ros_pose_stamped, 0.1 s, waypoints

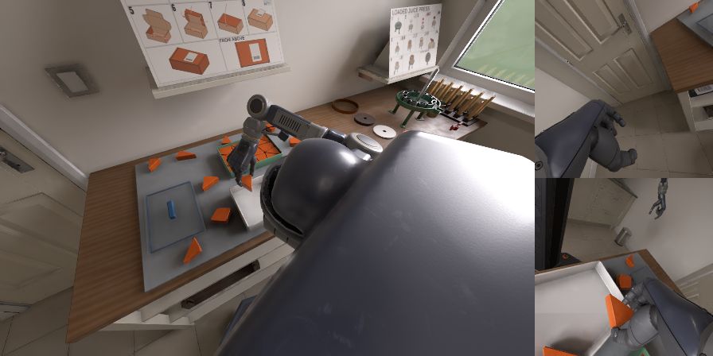R 324 -383 98, 0 1 -100, 12 99 1, 27, tips 15 18 124, 15 73 125, 7 45 63, -10 42 56, -22 42 51. L 382 379 171, 0 0 -100, -98 17 0, 28, tips 15 -17 124, 15 -76 125, 6 -43 74, -10 -40 66, -21 -39 59. Base. Head -61 50. Camera 69 -68 577, 31 -56 -77, -88 -48 0
right_pose: {position: {x: 0.3239, y: -0.3831, z: 0.0979}, orientation: {x: 0.062, y: 0.998, z: 0.003, w: 0.001}}
right_gripper: {position: 0.0265}
right_thumb: {thumb_x: 0.0148, thumb_y: 0.0176, thumb_z: 0.1241}
right_index: {index_x: 0.0149, index_y: 0.0731, index_z: 0.1254}
right_middle: {middle_x: 0.0066, middle_y: 0.0451, middle_z: 0.0628}
right_ring: {ring_x: -0.0100, ring_y: 0.0419, ring_z: 0.0560}
right_little: {little_x: -0.0219, little_y: 0.0416, little_z: 0.0506}
left_pose: {position: {x: 0.3825, y: 0.3789, z: 0.1709}, orientation: {x: -0.643, y: 0.766, z: -0.001, w: 0.001}}
left_gripper: {position: 0.0277}
left_thumb: {thumb_x: 0.0150, thumb_y: -0.0169, thumb_z: 0.1244}
left_index: {index_x: 0.0150, index_y: -0.0760, index_z: 0.1254}
left_middle: {middle_x: 0.0063, middle_y: -0.0434, middle_z: 0.0739}
left_ring: {ring_x: -0.0098, ring_y: -0.0399, ring_z: 0.0661}
left_little: {little_x: -0.0211, little_y: -0.0388, little_z: 0.0593}
base: {forward: 0.0000, left: 0.0000, turn_left: 0.000}
head: {pan: -1.072, tilt: 0.872}

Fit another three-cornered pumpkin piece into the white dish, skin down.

right_pose: {position: {x: 0.3044, y: -0.3898, z: 0.0947}, orientation: {x: -0.026, y: 1.000, z: 0.002, w: 0.001}}
right_gripper: {position: 0.0115}
right_thumb: {thumb_x: 0.0150, thumb_y: 0.0302, thumb_z: 0.1223}
right_index: {index_x: 0.0162, index_y: 0.0613, index_z: 0.1235}
right_middle: {middle_x: 0.0066, middle_y: 0.0452, middle_z: 0.0628}
right_ring: {ring_x: -0.0096, ring_y: 0.0407, ring_z: 0.0571}
right_little: {little_x: -0.0212, little_y: 0.0406, little_z: 0.0512}
left_pose: {position: {x: 0.3821, y: 0.3795, z: 0.1707}, orientation: {x: -0.643, y: 0.766, z: -0.001, w: 0.001}}
left_gripper: {position: 0.0275}
left_thumb: {thumb_x: 0.0150, thumb_y: -0.0167, thumb_z: 0.1244}
left_index: {index_x: 0.0150, index_y: -0.0755, index_z: 0.1253}
left_middle: {middle_x: 0.0063, middle_y: -0.0435, middle_z: 0.0738}
left_ring: {ring_x: -0.0099, ring_y: -0.0400, ring_z: 0.0657}
left_little: {little_x: -0.0208, little_y: -0.0387, little_z: 0.0592}
base: {forward: -0.0001, left: 0.0002, turn_left: 0.000}
head: {pan: -1.058, tilt: 0.872}
